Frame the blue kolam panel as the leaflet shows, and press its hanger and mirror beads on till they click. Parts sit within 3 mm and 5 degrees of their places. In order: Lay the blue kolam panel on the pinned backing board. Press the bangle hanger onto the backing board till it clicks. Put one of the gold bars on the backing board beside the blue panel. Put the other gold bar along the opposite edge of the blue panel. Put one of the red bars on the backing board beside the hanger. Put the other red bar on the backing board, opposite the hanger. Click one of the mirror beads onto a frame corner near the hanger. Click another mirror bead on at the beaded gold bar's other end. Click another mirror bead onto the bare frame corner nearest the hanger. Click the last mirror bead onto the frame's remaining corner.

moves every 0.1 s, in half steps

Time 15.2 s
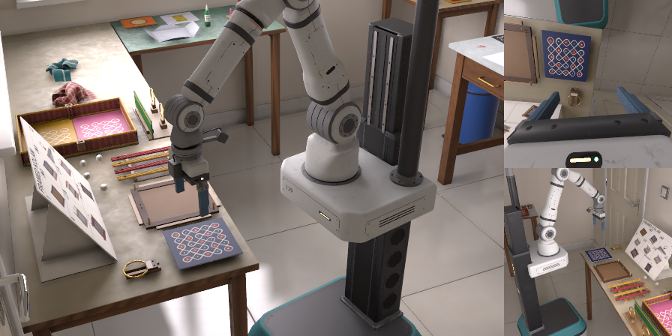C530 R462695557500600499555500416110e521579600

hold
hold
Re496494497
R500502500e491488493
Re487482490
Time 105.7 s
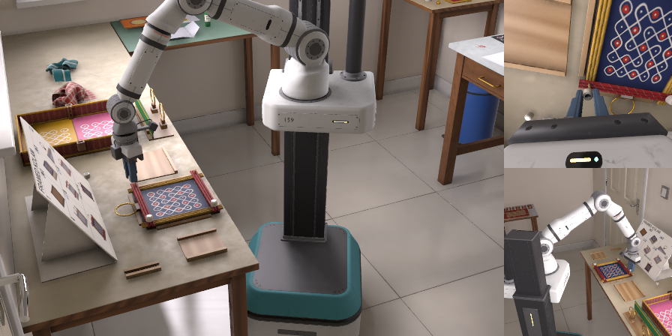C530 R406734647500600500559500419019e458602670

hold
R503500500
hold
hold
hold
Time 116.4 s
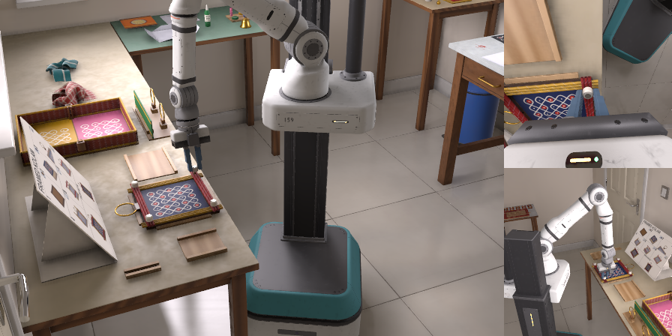C530 R452737665509597478593500536019e463589683

R500506500
R500512500
R501518501
R501518501
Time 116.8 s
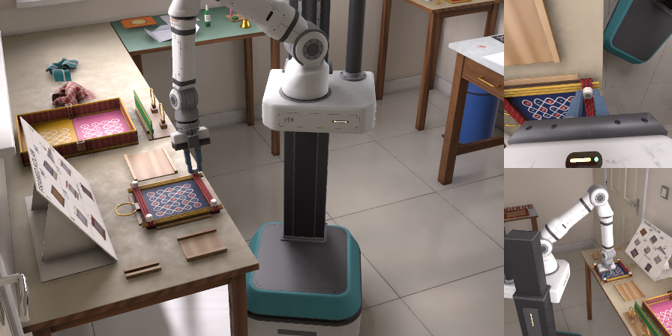C530 R452739665509597478593500536019e461591683

R501518501
R503522500
R503524500
hold
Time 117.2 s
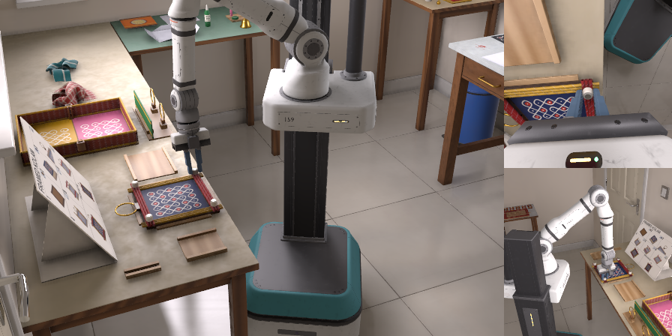C530 R451740665508597477593501536020e461592683

hold
hold
R503508500
R503500500501500499513
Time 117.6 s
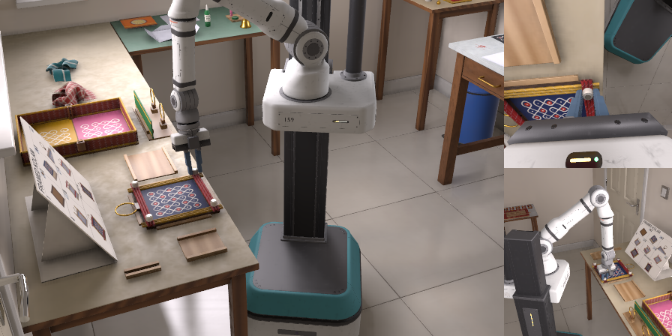C530 R451740665508597477593501536019e461592683

R501498501
hold
R500498500
hold
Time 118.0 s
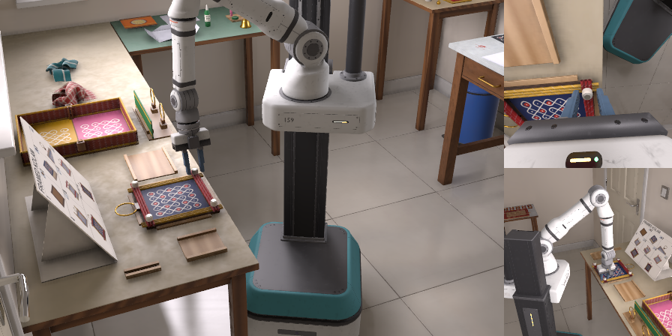C530 R452740665509597478593500536032e461592683

hold
hold
R500490503
R499476504
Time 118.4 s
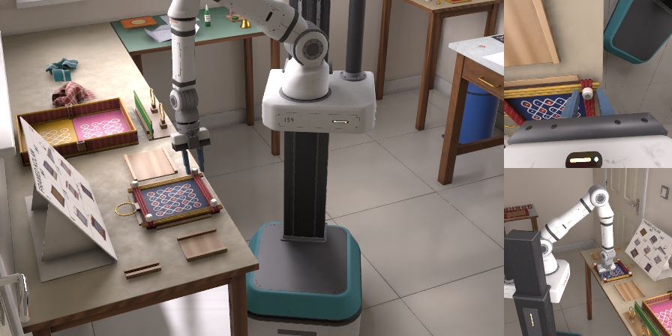C530 R452739665509597478593500536032e461591683

R498452509
R495434512
R495418509
R497410506
